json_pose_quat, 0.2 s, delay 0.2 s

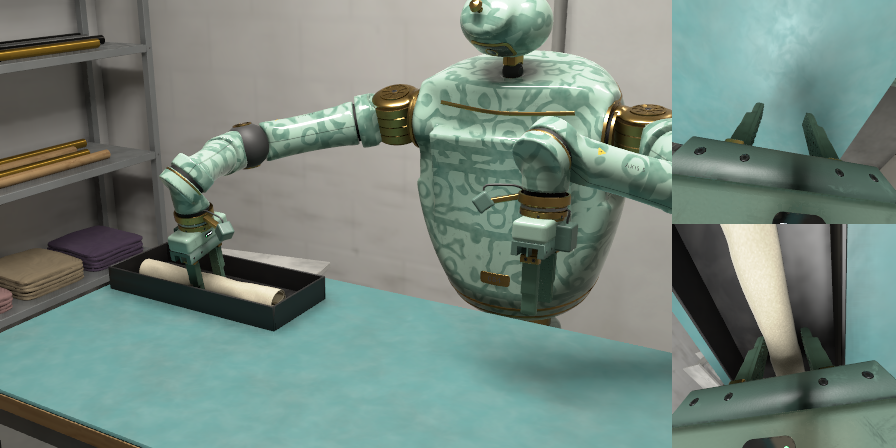R 514 -410 27, -20 0 -98, 98 0 -20, 46. L 533 208 133, 8 2 -100, -100 0 -8, 55. Camera 1604 558 604, -80 -51 -31, -53 85 -2
{"right": {"position": [0.514, -0.410, 0.027], "rotation": [0.070, -0.704, -0.703, 0.071], "gripper": 0.046}, "left": {"position": [0.533, 0.208, 0.133], "rotation": [0.036, -0.706, 0.707, -0.023], "gripper": 0.055}}

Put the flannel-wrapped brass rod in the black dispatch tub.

{"right": {"position": [0.518, -0.409, 0.051], "gripper": 0.060}}
